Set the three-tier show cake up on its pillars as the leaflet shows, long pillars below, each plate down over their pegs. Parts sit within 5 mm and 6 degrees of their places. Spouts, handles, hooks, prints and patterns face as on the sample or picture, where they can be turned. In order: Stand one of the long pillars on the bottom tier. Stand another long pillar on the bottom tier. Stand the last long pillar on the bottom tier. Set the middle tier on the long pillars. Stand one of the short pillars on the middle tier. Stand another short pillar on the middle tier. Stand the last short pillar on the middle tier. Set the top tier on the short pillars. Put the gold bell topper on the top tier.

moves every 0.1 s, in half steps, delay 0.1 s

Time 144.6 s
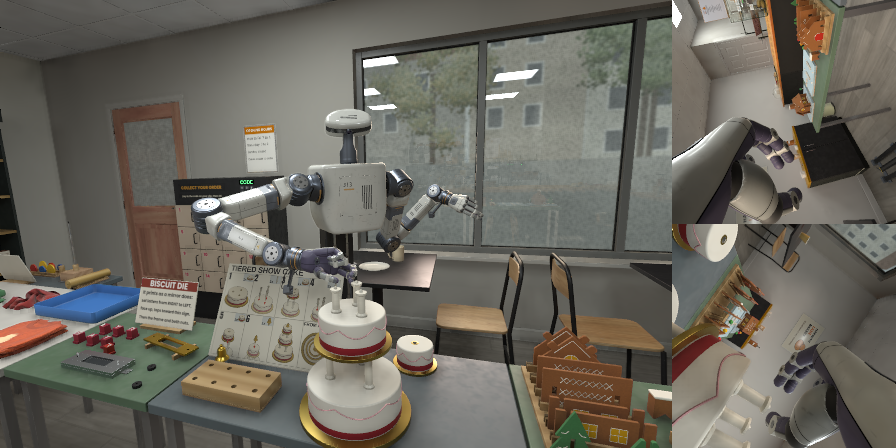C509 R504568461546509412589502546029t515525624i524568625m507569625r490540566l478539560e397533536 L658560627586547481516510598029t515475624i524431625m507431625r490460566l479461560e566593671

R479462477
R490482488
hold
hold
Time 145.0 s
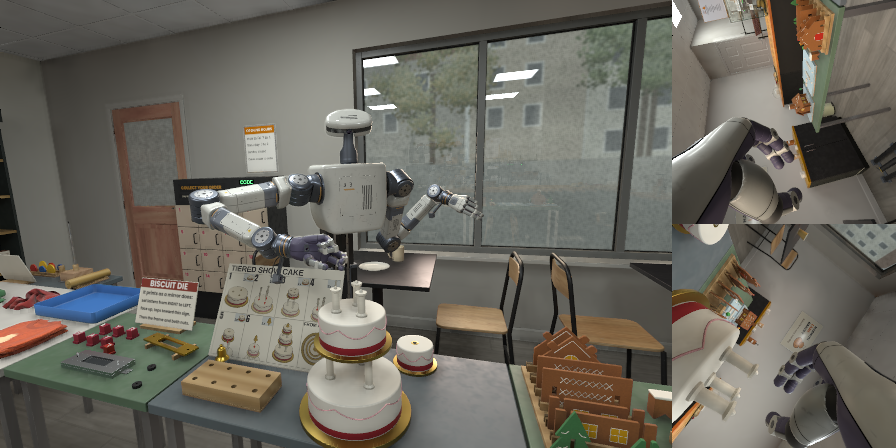C509 R500561457546509412589502546029t515525624i524568625m507569625r490540566l478539560e396530537 L658561627586547481516510598029t515475624i524431625m507431625r490460566l479461560e566593671

hold
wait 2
Lt500502501i500497500
Lt500516502i500481499m500490500r500501504l500500501
Lt500537498i499461494m499469498r499490529l500500515
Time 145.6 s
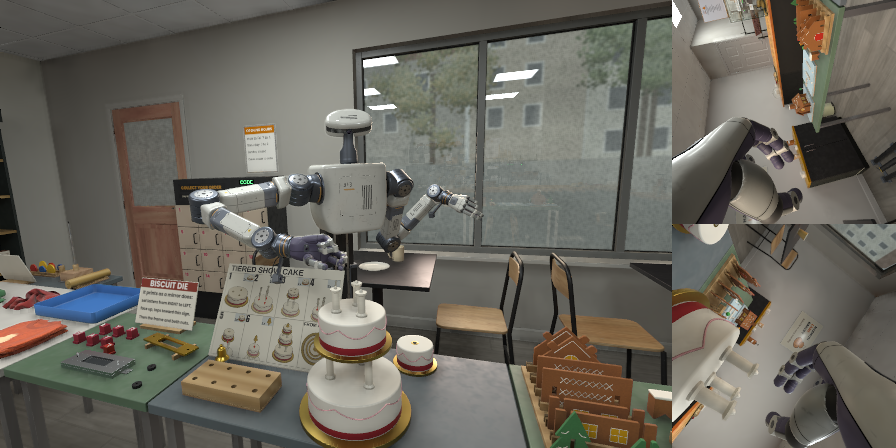C509 R500561457546509412589502546029t515525624i524568625m507569625r490540566l478539560e396530537 L658561627586547481516510598038t515480625i524425625m507428625r490460567l479461560e566593671

Lt500551487i498454488m498453491r495454548l497480540
Lt500543481i497462485m498452483r495424536l492438538
Lt499525484i498477487m498470485r499427509l490417506
Lt500509491i499489492m499486490r501457492l491437483
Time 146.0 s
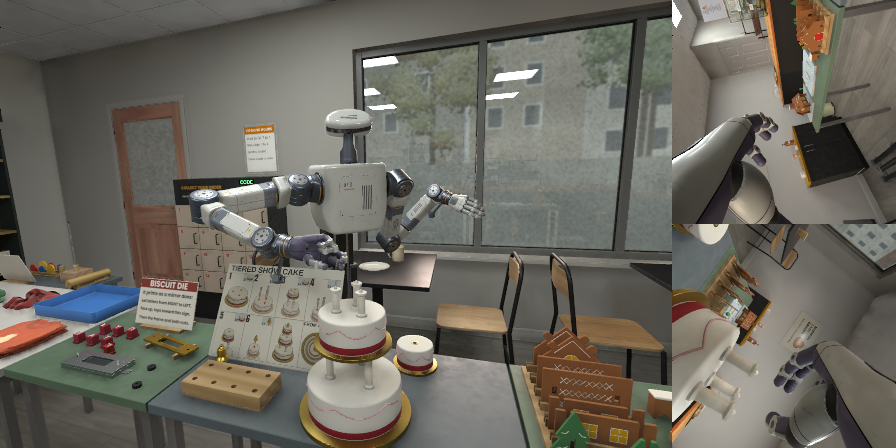C509 R500561457546509412589502546029t515525624i524568625m507569625r490540566l478539560e396530537 L658561627586547481516510598096t515533609i521375611m504374611r485391614l471403604e566593671

Lt501503497m500496497l498472480
Lr501490495
Lt500501499 B500500497
B500500486
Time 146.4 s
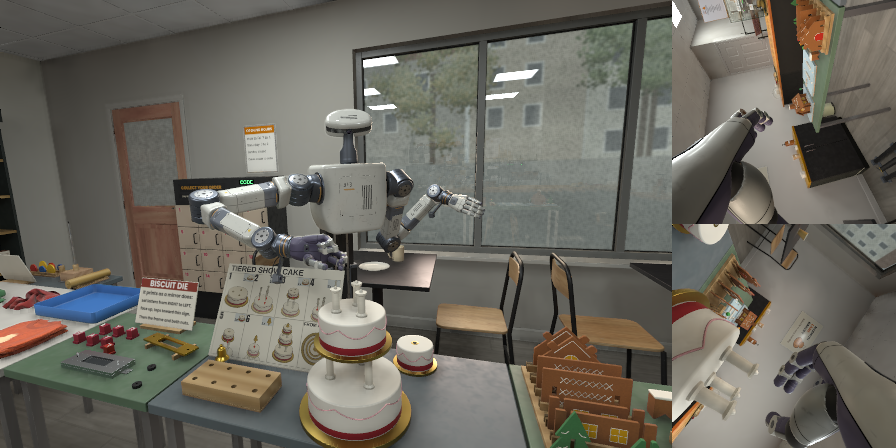C509 R500561457546509412589502546029t515525624i524568625m507569625r490540566l478539560e395530537 L659561627586547481516510598096t515536607i521370607m504370608r488370606l469377586e566593671

Lr500499499 B500501471
B501501456
B501501444
B501501434
